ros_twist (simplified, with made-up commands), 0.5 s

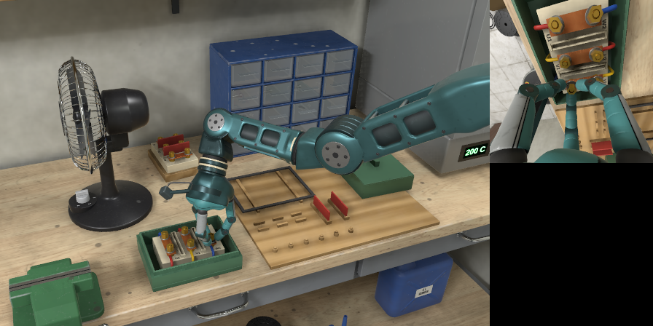R 588 113 76, 0 0 -100, 25 -97 0, 16, tips 0 -19 152, 15 9 153, -12 7 154. Base. Camera 12 836 833, 48 -70 -53, -82 -57 2

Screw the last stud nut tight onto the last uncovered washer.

twist: {linear: {x: -0.001, y: -0.001, z: 0.000}, angular: {x: -0.01, y: -0.01, z: -1.41}}
gripper: {position: 0.000}
thumb: {thumb_x: 0.000, thumb_y: 0.021, thumb_z: -0.009}
index: {index_x: -0.026, index_y: -0.015, index_z: -0.014}
middle: {middle_x: 0.022, middle_y: -0.013, middle_z: -0.016}
cmd_vel: {linear: {x: 0.000, y: 0.000}, angular: {z: 0.000}}
